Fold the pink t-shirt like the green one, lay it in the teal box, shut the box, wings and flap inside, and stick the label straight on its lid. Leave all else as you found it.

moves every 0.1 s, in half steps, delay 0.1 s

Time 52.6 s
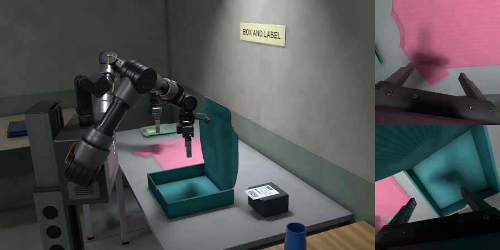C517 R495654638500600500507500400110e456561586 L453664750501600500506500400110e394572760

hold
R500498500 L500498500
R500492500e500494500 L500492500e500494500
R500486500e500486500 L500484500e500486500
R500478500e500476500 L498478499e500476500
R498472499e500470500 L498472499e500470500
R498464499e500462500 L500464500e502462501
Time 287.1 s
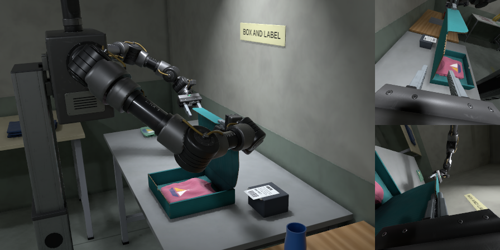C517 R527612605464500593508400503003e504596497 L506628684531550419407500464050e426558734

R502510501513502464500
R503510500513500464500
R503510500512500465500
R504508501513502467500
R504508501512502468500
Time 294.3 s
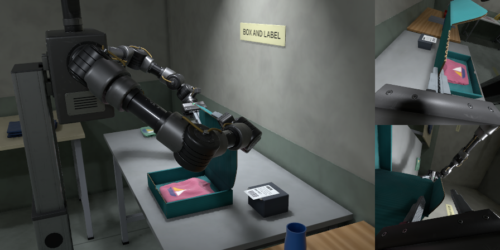C517 R526610602465500594457411484063e504593491 L511636672531550419407500465002e433563729

R517496456489504519500
R515496471487506521500
R509498484487506521500
R508500491486508522500
R508500491487508524500
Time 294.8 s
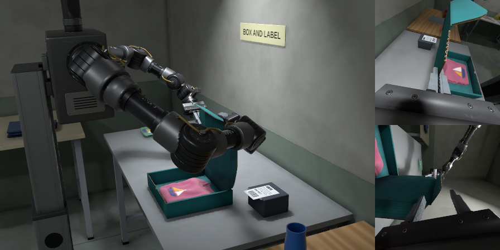C517 R530609594468503595471405494060e502591484 L511635672531550419407500465002e433563729

R509500492486508525500
R509500492486508525500
R509500492486508525500
R508500494485508527497
R508500497483508528500
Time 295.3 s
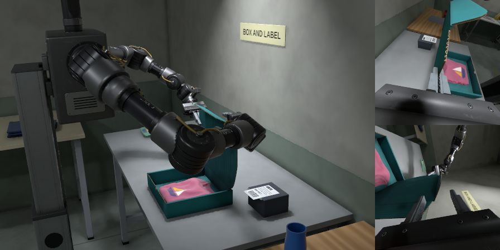C517 R532609592474509596494401508060e500591482 L511635672531550419407500465002e433563729

R510498498483508528500
R510498495483508528500
R510500495483508528500
R510500498483508528500
R508500499483510528500
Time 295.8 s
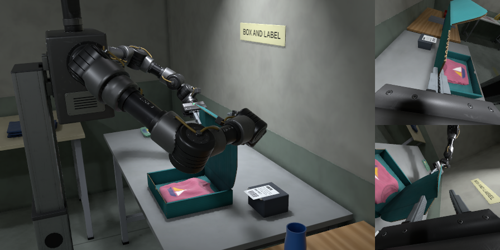C517 R534609591477517596519404522057e501589482 L511636672531550419407500465002e433563729

R507500501482510530500
R507500501482508530500
R507498501483508528500
R507498501483508528497 L500500500500500500510
R506500502482510530500
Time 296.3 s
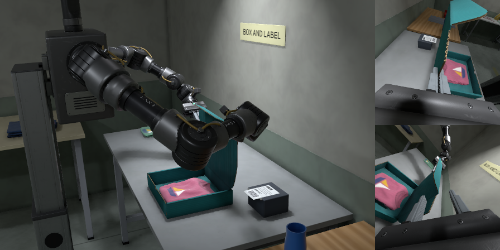C517 R537609591479526594544416532057e503588483 L511635672531550419407500464002e433563729

R506500502482508530500 L500500500500500500522
R506504502483508528500
R506506502483508528497 L500498500
R503508503482510530500 L500494500
R503508503482508527500 L500490500
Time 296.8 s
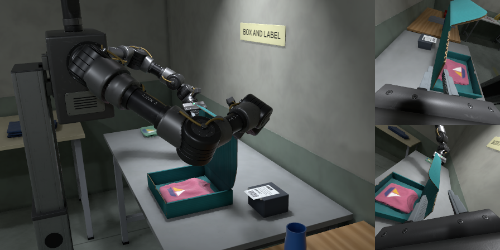C517 R538610591479534592566436539051e505586486 L511635672531550419406500465024e433563729

R503508503482508527500 L498486499
R506510502485508527497 L498482499
R504512501485508527500 L498480499
R504514501485508527500 L500478500
R503514503485508524500 L500478500
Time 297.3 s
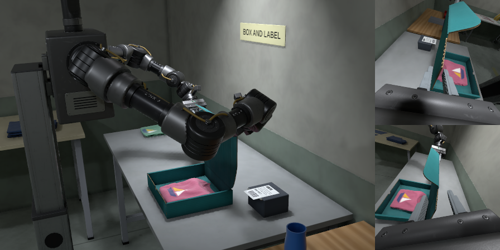C517 R539612592476542588581459541048e508584490 L511632672531550419407500465024e432561730

R503516503485508524500 L500476500
R505514504486506522500 L498478499
R503514503487506524493 L498478499
R502520507487506521500 L500480500
R501524508489506519500 L500480500
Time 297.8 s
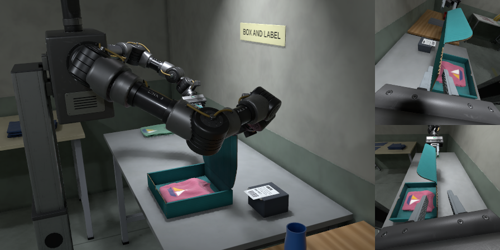C517 R540616593473547584589480540048e512583495 L511627671531550419407500464024e431558731

R498530514489506519500 L500484500
R497530516490506518493 L498486499
R498522511494504510500
R499508504497502503493 L500496500
hold
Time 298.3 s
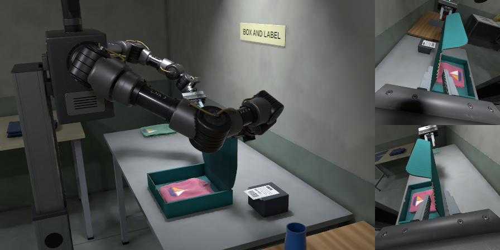C517 R540622596469550581593500536034e513584501 L511623671531550419407500464024e430556732

R500498497500500500493 L498498499500500500493
L498500499
R500500500500500500493 L500500500
L500500500500500500493
R499500502500500500495 L500500500
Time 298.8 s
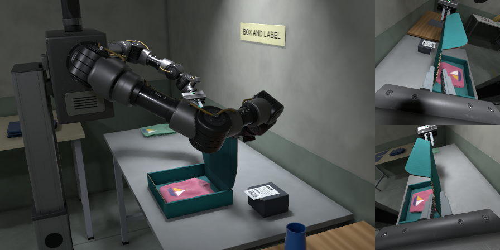C517 R540623596469550581593500536013e513584501 L511623671531550419407500464017e430556732

L500500500500500500497
R500500500500500500497
L500500500500500500497
R501500498500500500497 L500500500
hold
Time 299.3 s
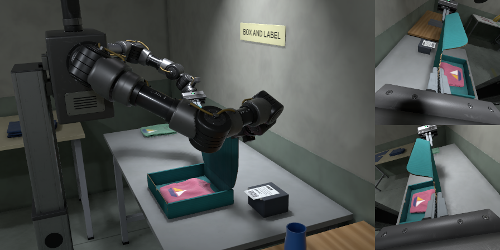C517 R540623596469550581593500536002e513584501 L511623671531550419407500464003e430556732

hold
hold
R498500499500510500500 L498500499500490500500e483498507
R496500499500520500500 L496500499500480500500e468504515
R493502496500526497500 L493502496500472500500
R491502498501530498500 L493502496500470500500
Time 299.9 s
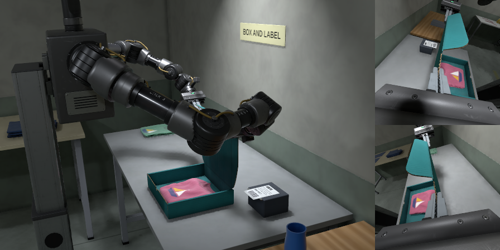C517 R540623596472550582595500532002e511586498 L511623671534550421408500461002e427556733

R493502499500532500500 L493502496500468500500
R494502500500534500500 L495502496500466500500
R493502502500536500500 L495504496500464500500
R492502501500536500500 L495504496500464500500
R490504502500538500500 L494504495499462502500e473512506
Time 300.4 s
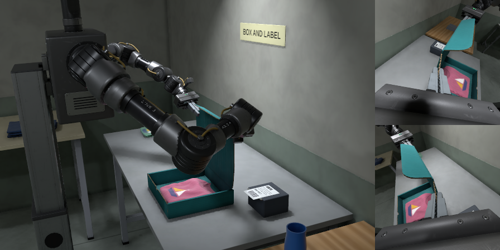C517 R538623595497550586600500504002e501595488 L509623670556550434423501436002e417560737

R492504503502538501500 L497504495499462502500e482512503
R493504505502538501500 L497504495499460502500
R492504506500538500500 L498504493500460500500
R492504506500540500500 L498504493500460500500
R492502506500540500500 L499504492500462500500
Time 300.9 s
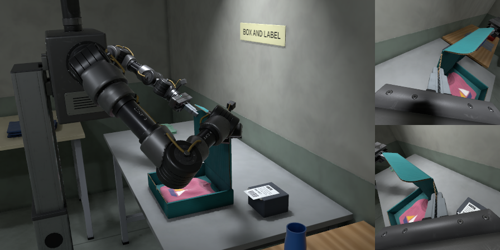C517 R536623595522550584597499475002e491602484 L508622669573550453445501416002e411564738

R493502508500538503500 L499504492499462502500
R492502509500538503500 L501504493499462502500
R492502509500536500500 L502504491500464500500e527534481
R492502509500536500500 L502504491500464500500
R494502510500534500500 L502502491500466500500
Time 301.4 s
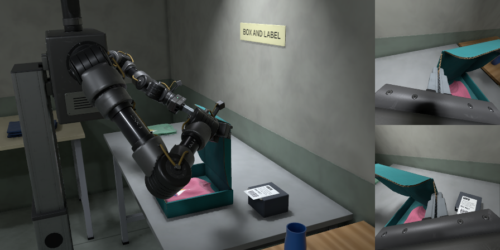C517 R534623596551550570581499441002e483612488 L507622667585550482479500402002e414571735

R495500512502532501500 L504502490500466500500
R496500510502528501500 L504502490498470499500
R495498509503526500500 L504500490498476499500
R495498509503522500500e397566599 L504498490500480497500e513594437
R495500506502518501500e403554611 L502498491501482498500e512606420
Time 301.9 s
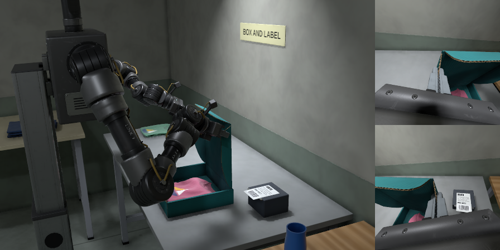C517 R533622598568550554562499422002e468626502 L507623665586550506507500400002e420586726

R495502506502516501500e421538614 L504498493500484497500e513614400
R493504505502514501500e440524605 L501502496500486500500e514598398
R493506505 L498506499
hold
hold
